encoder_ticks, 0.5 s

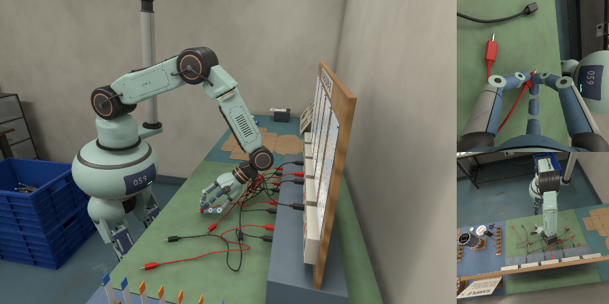R joints -14 56 87 154 -76 45, 384 3 37, -52 -55 -66, -86 35 39, 6, tips 0 -13 146, 5 3 143, -10 8 147. Torso joints 283. Base. Camera 860 -543 556, -52 75 -40, 82 57 -1
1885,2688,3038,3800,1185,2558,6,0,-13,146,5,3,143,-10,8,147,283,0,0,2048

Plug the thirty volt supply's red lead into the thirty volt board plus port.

1860,2667,3075,3749,1204,2542,0,0,3,137,-6,-4,136,7,-8,133,283,0,0,2048
